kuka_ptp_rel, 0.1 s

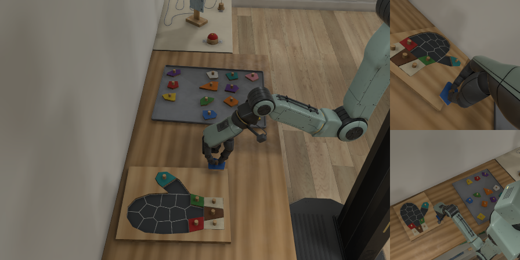R joints -12 0 119 -2 -81 2, 550 110 70, 2 -1 -100, 99 16 2, 1, tips 19 41 149, 22 68 150, 8 53 86, -13 49 76. Torso joints 706. Base. Camera 586 976 1046, 3 -72 -70, -100 -5 1

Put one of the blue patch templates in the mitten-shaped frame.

PTP_REL {A1 -2.82, A2 2.32, A3 -2.85, A4 -0.83, A5 0.58, A6 0.93}
GRIP(0.3)
